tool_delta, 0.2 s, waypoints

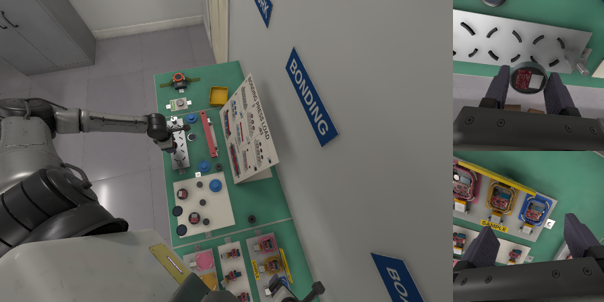R 200 728 -229, 16 98 9, 71 -5 -70, 94. L -258 761 327, 2 100 -1, 19 -2 -98, 51. Base. Head 41 69. Camera 845, 0 93 36, 100 0 0

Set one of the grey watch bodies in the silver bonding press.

R500499499501499500500 L509451509500498571497 B500500500
